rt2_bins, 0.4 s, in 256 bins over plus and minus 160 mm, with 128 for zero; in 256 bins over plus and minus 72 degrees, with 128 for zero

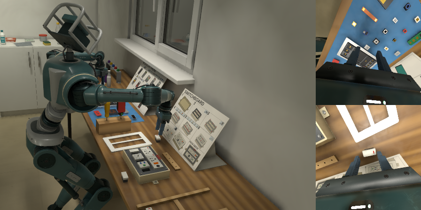R 462 -199 69, -14 2 -99, 16 99 0, 51. L 299 457 117, 0 0 -100, 91 41 0, 48. Base. Camera -203 -1465 814, 42 82 -38, 90 -42 9

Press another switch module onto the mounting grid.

0 126 130 105 128 128 129 137 128 128 128 128 128 128 144 128 128 128
